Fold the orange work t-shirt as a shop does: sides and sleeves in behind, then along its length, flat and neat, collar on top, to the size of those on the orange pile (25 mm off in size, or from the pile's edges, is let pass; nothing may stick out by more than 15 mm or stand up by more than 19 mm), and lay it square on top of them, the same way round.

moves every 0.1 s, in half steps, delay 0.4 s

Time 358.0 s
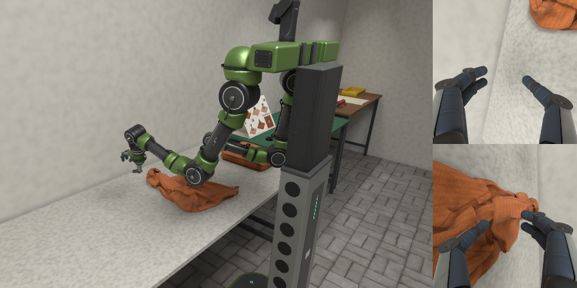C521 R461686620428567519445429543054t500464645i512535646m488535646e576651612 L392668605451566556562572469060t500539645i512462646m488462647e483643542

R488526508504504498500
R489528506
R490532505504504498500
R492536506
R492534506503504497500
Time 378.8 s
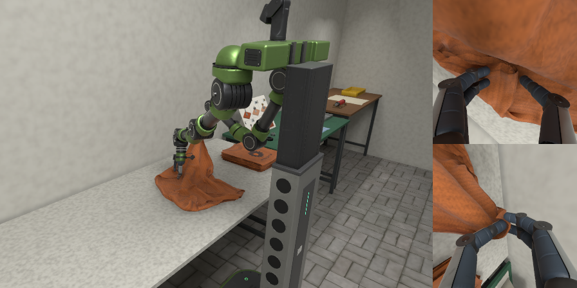C521 R470663717442567546447426541000t500495640i512506644m488508644e551644642 L445708666483596520525524406050t500534646i512467646m488467646e482615598

L501496493
L502496491
hold
hold
hold
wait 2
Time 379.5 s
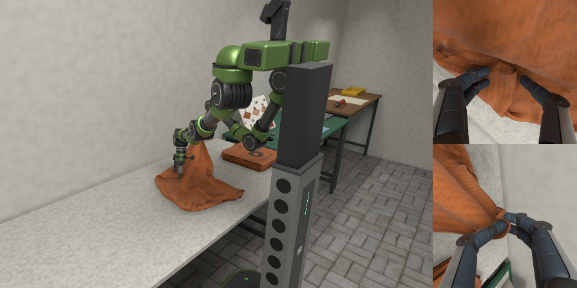C521 R470663717442567546447426541000t500495640i512506644m488508644e551644642 L445708665483596520525524406050t500534646i512467646m488467646e482616597

hold
L502498494t500498500i500503500m500503500
L501498493500502500500t500494499i500504500m500504500
Lt500497500i500503500m500503500
L501498493t500493498i500505499m500506499
Lt500482495i500514497m500514497
L501498496t500496500i500503500m500503500
Lt500505502i500498501m500497501
Lt500507503i500497502m500496502
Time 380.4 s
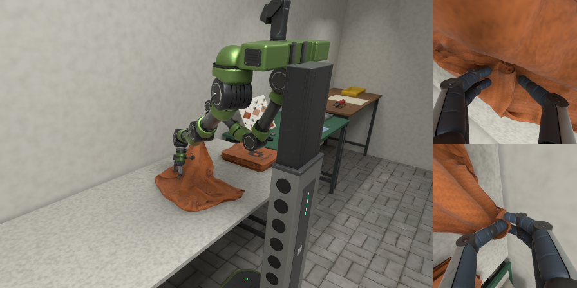C521 R470663717442567546447426541000t500495640i512506644m488508644e551644642 L445708665483596520524524406043t500530645i512470646m488470647e482617596

L501498496i500499501
hold
L501500496t500498500i500502500m500502500
Lt500491497i500507498m500507498
Lt500496499i500503499m500503499
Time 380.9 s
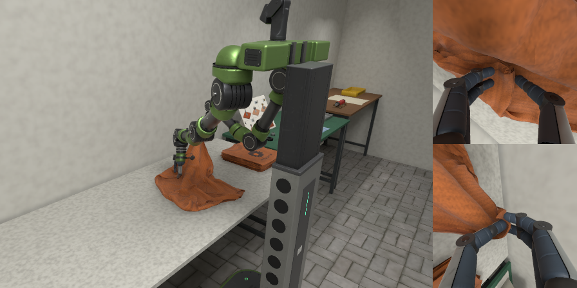C521 R470663717442567546447426541000t500495640i512506644m488508644e551644642 L445708665483596520524524406035t500527645i512474647m488474647e482617596

Lt500492498i500506499m500507499
Lt500490497i500508498m500509498
Lt500483494i500514496m500515496
L501498496t500481492i500516494m500516494
L501500496t500487495i500512496m500512496
Lt500494499i500507499m500507499
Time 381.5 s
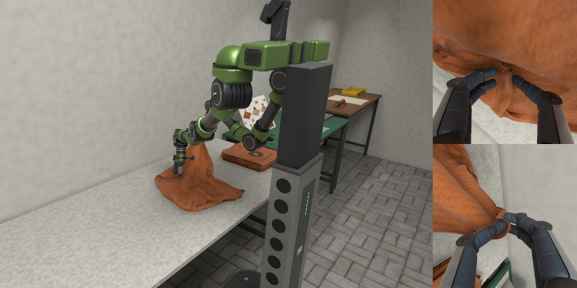C521 R470663717442567546447426541000t500495640i512506644m488508644e551644642 L445708665483596520524524406021t500519644i512480645m488480646e482617596

Lt500497500i500505500m500505500
Lt500498501i500504500m500503500
L503498497m500503499
Lm500503499
Lt500499501i500503500m500502500
